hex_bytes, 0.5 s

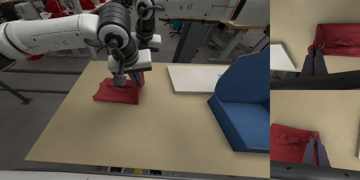R 26 297 425, -5 97 23, 100 7 -6, 8. L 14 296 310, 21 91 36, -98 20 5, 6. Base. Head 3 49. Camera 1258, 0 75 66, 100 0 0

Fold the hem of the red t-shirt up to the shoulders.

80B4F38438588A4811F3C7ABB1A7759887D3756F6B800800800800800
